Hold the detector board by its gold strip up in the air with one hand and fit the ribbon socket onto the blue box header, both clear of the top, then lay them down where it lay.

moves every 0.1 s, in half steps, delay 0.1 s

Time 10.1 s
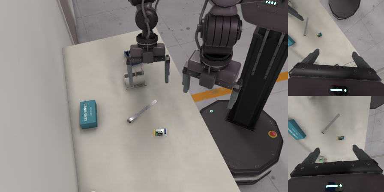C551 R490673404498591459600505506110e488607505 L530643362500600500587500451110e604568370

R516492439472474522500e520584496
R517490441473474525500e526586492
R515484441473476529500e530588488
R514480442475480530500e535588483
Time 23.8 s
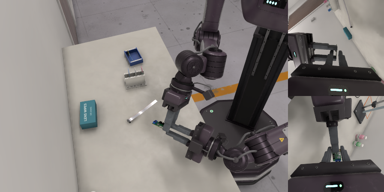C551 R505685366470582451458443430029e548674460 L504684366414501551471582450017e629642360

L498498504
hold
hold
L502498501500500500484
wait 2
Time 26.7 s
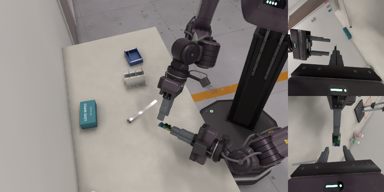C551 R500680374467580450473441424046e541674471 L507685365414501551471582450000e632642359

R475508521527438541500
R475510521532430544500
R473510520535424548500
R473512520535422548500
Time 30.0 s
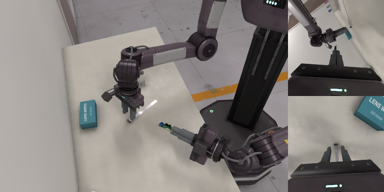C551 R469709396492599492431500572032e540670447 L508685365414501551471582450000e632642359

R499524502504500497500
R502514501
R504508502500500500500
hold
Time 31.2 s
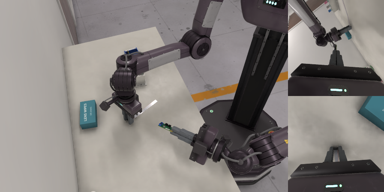C551 R468716395496600495430500572017e536670450 L507685365414501551471582450000e632642359

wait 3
R505488498496498503500
R507474494490494506500
R511458490485484513500
R519444483482472520500
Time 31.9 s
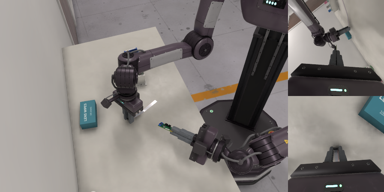C551 R469712394492599490428501569017e538670449 L507685365414501551471582450000e632642359

R532430469481452526500
R544422459483434532500e544504492
R551426453487430536500e539506505
R556434451492430536500e524506514
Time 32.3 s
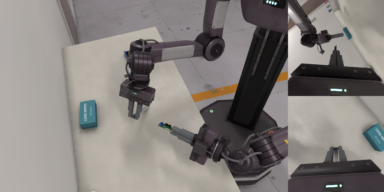C551 R476697387479593471407490535017e548671448 L508685364414501551471582450000e632642359

R562440448497430539500e506508525 L505496494
R565442442502428543500e478510536 L510498485497500501500
R567450439504426548500e439504544 L515500472494500504500
R567458439506426549500e403496547 L519498460493500506500
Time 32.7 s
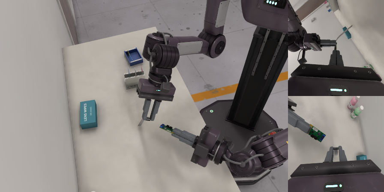C551 R490684374470585456410459482017e550673454 L509684362414501551470581449000e633642358

R560472444509432546500e379480545 L517498455496500505500
R550484451510440540500e366458536 L511496459496500505500
R536496462510454531500e369444524 L505498471496500505500
R520504472507470523500e390440512 L501498483496500503500
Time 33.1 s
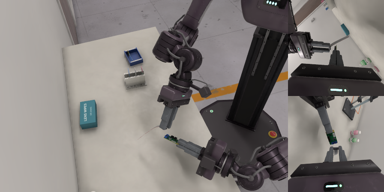C551 R503679362467578446448438442017e526670463 L512685352414500551467577446000e631641358

R507508481503484512500e426454507
R500508491501494503500e459470503
R497504496e476480500
R498500499500500500500e482486496
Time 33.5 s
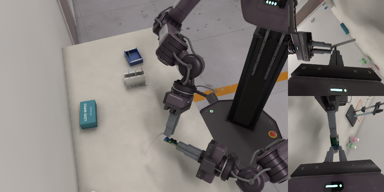C551 R504681358467577445460436435016e509660466 L511685351414500552467577445000e630641359

hold
R500498500
hold
hold
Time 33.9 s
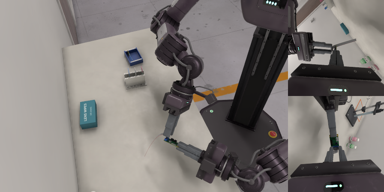C551 R504681358467577445460436435016e507659466 L511685351414500551467577445000e630641359

hold
hold
hold
R502498501501498503500e486488496
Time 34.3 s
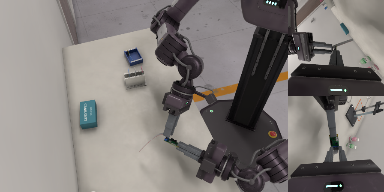C551 R504681358467577445460436435016e507659466 L511685351414500551467577445000e630641359

R502500501503498504500e481482493
R500502500503498504500e483482494
R501504498e485484495
R501502498500498500500e485486495
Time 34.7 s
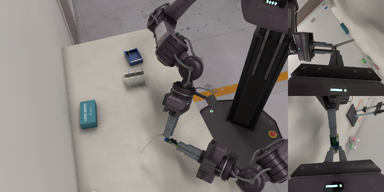C551 R503682357466577445463436433016e504656465 L511685351414500551467577445000e630641359

R501502498500498500500e486486496
R499502497e486486496
R501502498e486486496 L504496502
R500502500e489488495
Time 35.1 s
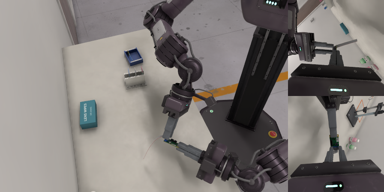C551 R503683356467577445463436433016e501653465 L511685351414500551467577445000e630641359

Re494492495
hold
hold
hold
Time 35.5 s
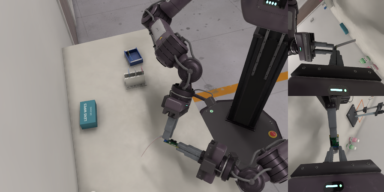C551 R503683356467577445463436433016e500651465 L511685350414501551468577445000e630641358

R502498501
R503498504e494492493
R505496504e490486493
R505494504e490486493
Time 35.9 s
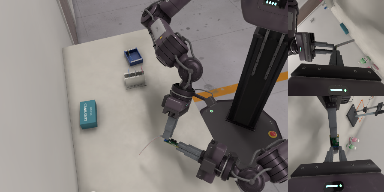C551 R503683357467577445463436433016e499650465 L511685351414500551467577445000e630641358

Re492488494
R504498502
R502502501e491488496
R500504500e488484497
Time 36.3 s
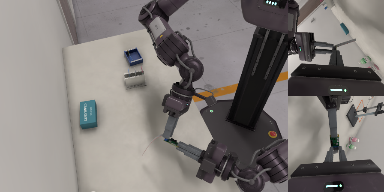C551 R503682357467577445463436433016e497648465 L511685351414500551467577445000e630641359

R501502498e492486494
R501500498e493488492
R502500501e495492496
hold
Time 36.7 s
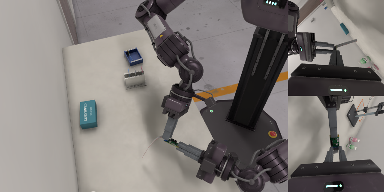C551 R503683356467577445463436433016e495645464 L511685351414500551467577445000e630641359

hold
hold
hold
R502498501500500500514
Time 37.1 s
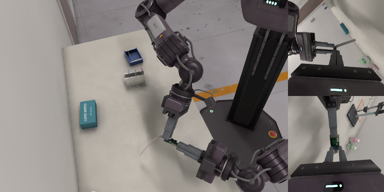C551 R503683357467577445463436433016e494645464 L511685351414500551467577445000e630641359

hold
hold
hold
hold
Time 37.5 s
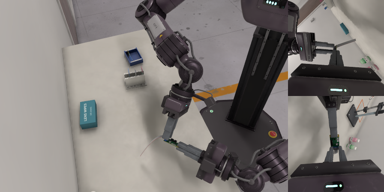C551 R503683357467577445463436433019e494645464 L511685351414500551467577445000e630641359

hold
R505496503
R507490508
R508484511 L504498502504500497500
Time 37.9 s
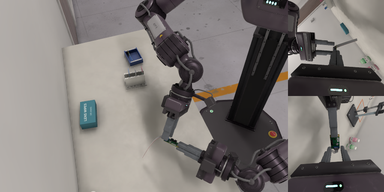C551 R503683357467577445463436433030e494645464 L511685351414500551467577445000e630641359

R511480514 L504498502512500493500
R510480511499500502500 L504496502524500487500
R507486508496500503500 L504498502536500480500
R505494504491502505500 L502498501544500472500
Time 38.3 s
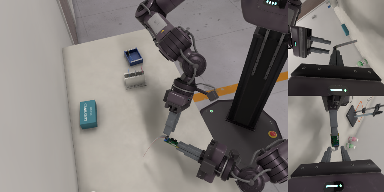C551 R505679359466576444464435433030e495645464 L511685351414500551473586456000e630641359

R503500504488502506500 L501498503549500470500
R503498504487500505500e483474532 L503496504552500469500
R503498504487500505500 L504498502553500468500
R502500501486502507500e480466524 L504498502553500468500
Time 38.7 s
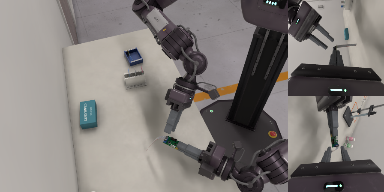C551 R505679360463570438465428440030e492642471 L511685351414500551496600493000e630642359

R504500502488502506500 L504498502552500469500
R504498502488500506500e479460508 L504496502551500471500
R504500500487500505500e476448500 L504496502547500471500
R499502497489502504500 L504498502538500476500
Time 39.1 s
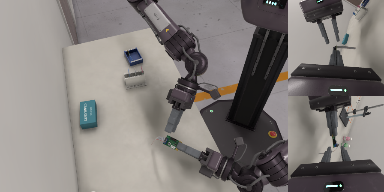C551 R505680360460562433468422447030e487634475 L511685351414500551520592533000e628642360

R495508491492500503500 L504496502527500484500
R491516482494500504500e485462466 L504496502518500491500
R484520473e490472460 Le482498505
R487520476e498488466
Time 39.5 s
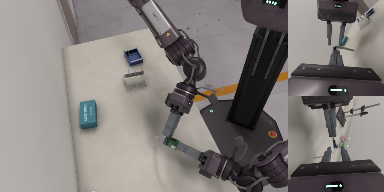C551 R503682357458557430470418451030e484625471 L511685351414501551530582549000e627642361

R492514485e500494478
R499508493500500500470e499496484
R502502496e500496487
R501500498e499492488
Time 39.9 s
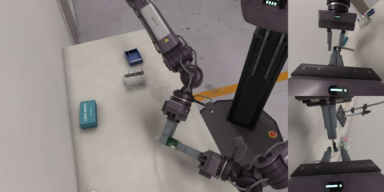C551 R501686353457557430470418451030e483622466 L511685350414501551530582549000e626642361

Re498492490
R503500499
hold
hold
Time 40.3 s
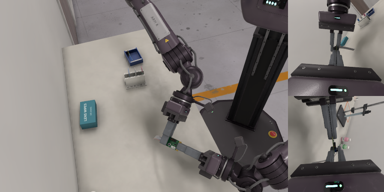C551 R500686353458557430470418451011e483621465 L511685350414501551530582549000e626642361

R504498502
hold
hold
L503498504
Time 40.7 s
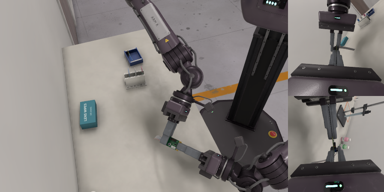C551 R500686353457557430470418451011e483621465 L511685350414501551530582549000e626642361

hold
hold
hold
hold
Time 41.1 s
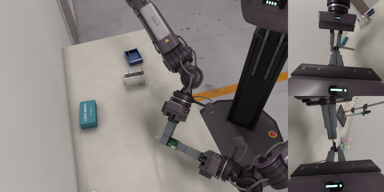C551 R500686353457557430470418451011e483621465 L511685350414501551530582549000e626642361

R502498501500500500519
hold
hold
hold
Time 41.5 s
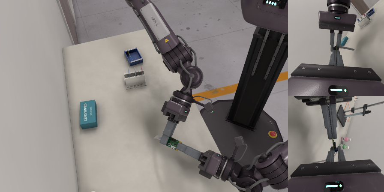C551 R500686353457557430470418451011e483621465 L511685350414501551530582549000e626642361

hold
R504500502
R504498502
R507494508
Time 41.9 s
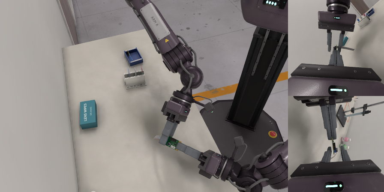C551 R500686353458557430470418451030e483621465 L511685351414501551530582549000e626642361

R510486516e496488503
R517478526e492478507 L504498502490500506500
R522472533500500500500e493476510 L505498503479500512500
R519476529504500497500e495482506 L505496503460500523500
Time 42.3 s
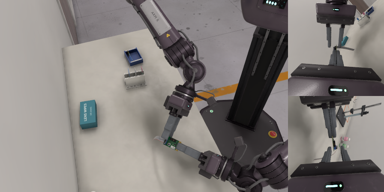C551 R503682357458557430470418451030e482618466 L511685350414501551527585544000e626642361

R514484518506500496500e499492497 L505496503444500535500
R507492508506500496500 L504498502437500539500
R504496502507500494500 L502498501435500540500
R501498498509500495500 L504498502436500538500
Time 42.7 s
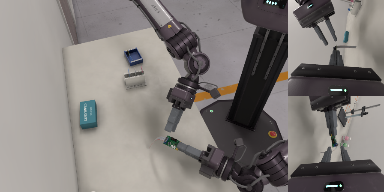C551 R505679360460561432467421448030e481615468 L511685350414500551502600504000e628642360

R503498499509500495500 L504496502437500539500
R502498501509500495500 L504498502435500540500
R502498501508500497500 L503498504437500539500
R502500496506500496500 L505498504453500529500
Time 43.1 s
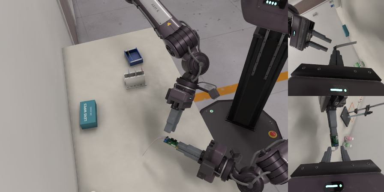C551 R505679360462567436465426443030e482616465 L511685351414500552473585455000e629642359

R497504492506500496500 L504498502469500519500
R494510488505500498500 L504496502484500510500
R493514486
R496512489
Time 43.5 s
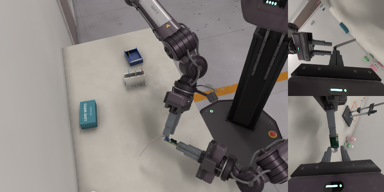C551 R504681358464570439463429440030e482617462 L511685351414500552463570439000e629641359

R498506495500500500470 L504498500
R503502499
hold
hold
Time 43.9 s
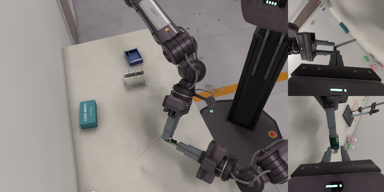C551 R503683357464571439463429440030e482617461 L511685351414500552463571440000e630641359

R502498501
hold
hold
hold
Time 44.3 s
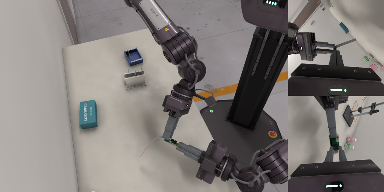C551 R503683356464571439463429440016e482617461 L511685351414500552463571440000e630641359

hold
hold
L504496502
hold
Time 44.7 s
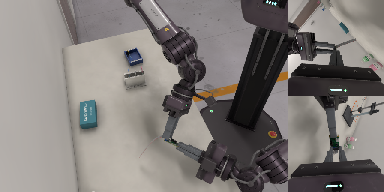C551 R503683357464571439463429440016e482617461 L511685351414500552463571440000e630641359

L505496503
hold
hold
L504496502
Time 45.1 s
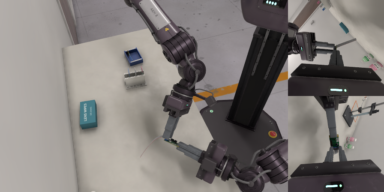C551 R503683357464571439463429440016e482617462 L511685351414500552463571439000e630641359

hold
R502498501
R503496504
R505494504
R505494504
hold
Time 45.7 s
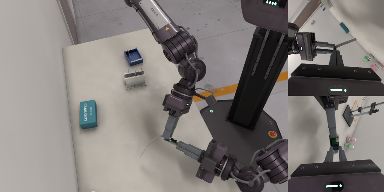C551 R503683357464571439463429440016e482617462 L511684351415499552463571440000e630641359

R505496503
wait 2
R503500499
R501502498 L504500500498498499516
R501502498
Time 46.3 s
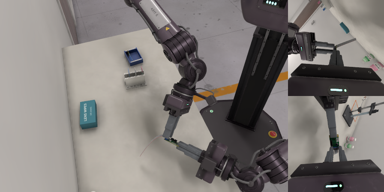C551 R503682357464570439463429440016e482617461 L511684351415499552463571440000e630641359

L504498502500500500500
hold
hold
L504496502
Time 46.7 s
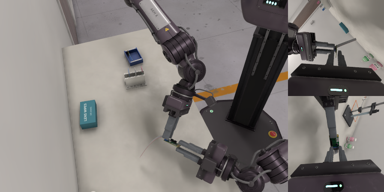C551 R503683356464571439463429440016e483617461 L511685351414500552463571439017e630641359

hold
L510496498
L516498494
R501498503 L528496487
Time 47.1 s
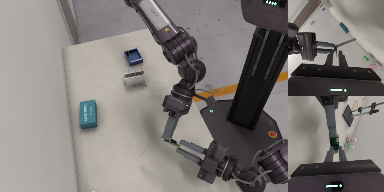C551 R503683356464571439463429440016e483617461 L512684350414500551464570439017e631641358

R500500504501502498500 L540492481
R498502508500510491500 L553486472
R497502512495520482500 L557482469
R496506518492534470500 L547484476
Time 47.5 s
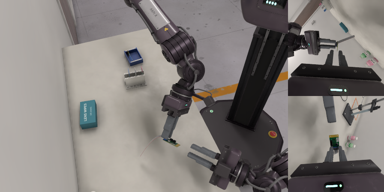C551 R502684357464572441456431443016e483618462 L521683345414500551464571439017e638640355

R497508521488546461500 L528488487
R496510522486552456500 L513494495
R496512522486556456500
R498514523485560453500
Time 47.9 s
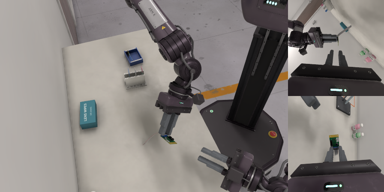C551 R501686362467577446421446471016e483621464 L527681341414500551463570439017e644638353

R501518525486564451500
R502520529489568453500
R503520530491570454500
R504522529493570455500
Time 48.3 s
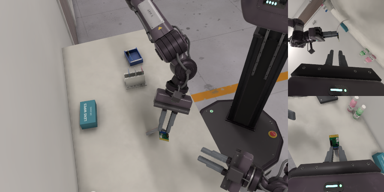C551 R501690368471584453405479521016e484624466 L526681342414500552463570439017e644638353

R504526529495572455500
R504528529496574456500
R504528529500574458500
R504528529503576461500
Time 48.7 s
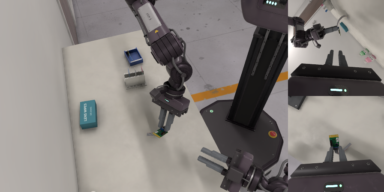C551 R501697374478591465429510570016e485628467 L526681342414500552463570439017e643638353

R508530526506576465500e503498475
R509534524511570468500e496478467
R506532520515560472500e496476463
R507532519519544478500e500486462
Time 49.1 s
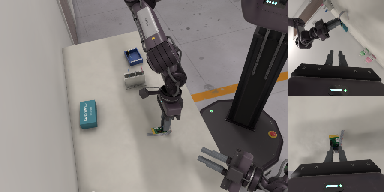C551 R502704379488597480481517597016e486628463 L526681342414500552463570439017e643638353

R506532516520528481500e505492461
R505532513518514486500e506494463
R505530509516506490500e506492463
R504524506510502494500e506494469
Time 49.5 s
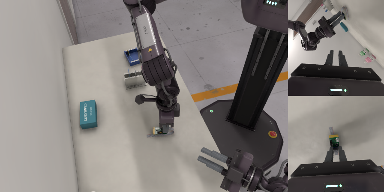C551 R503712382498600496501504600016e486625455 L526681342414500552463571439017e643638353

R504516502504500500500e504496482
R502508501e503496488
R501504503500500500500e502494492
L503498504
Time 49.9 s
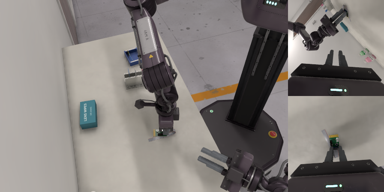C551 R503715383500600500502500600016e487624451 L526681341414500552463570439017e644638353

hold
hold
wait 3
L501500503
hold
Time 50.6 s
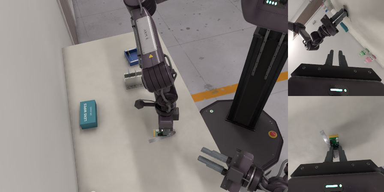C551 R503715383500600500502500600016e487623451 L526681342414500552463570439017e644638353

L502498501
hold
hold
R502498501500500500518
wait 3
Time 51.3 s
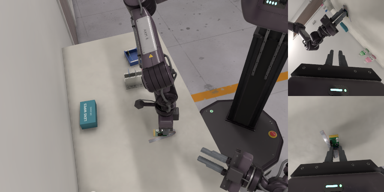C551 R503715383500600500502500600016e487623451 L526681341414500552463570439017e643638354

hold
hold
hold
hold
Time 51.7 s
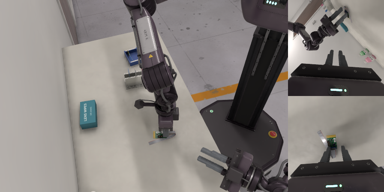C551 R503715383500600500502500600034e487623451 L526681341414500552463570439017e643638354

R504496502
R504492502
R503480504497500501500e495480497
R504466506494500504500e488470506
